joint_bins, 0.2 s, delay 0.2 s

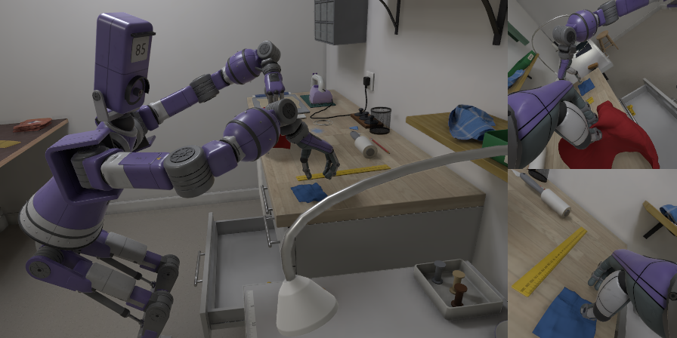R joints 131 35 -79 75 69 -73 36, 699 -165 931, 0 0 -100, 100 10 0, 35, tips 15 22 124, 21 72 125, 4 72 126, -13 72 121. L joints 143 30 -78 50 122 -96 -57, 612 151 1040, 0 0 -100, -6 100 0, 0, tips 15 -31 124, 21 -46 124, 8 -47 125, -12 -47 122. Torso joints 262. Base. Camera 485 -1078 1368, 3 91 -40, 99 -7 -8

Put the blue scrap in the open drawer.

120 131 127 132 122 134 131 93 128 128 128 128 128 128 128 128 128 128 128 128 124 157 135 178 131 134 147 0 128 128 128 128 128 128 128 128 128 128 128 128 128 128 128 128
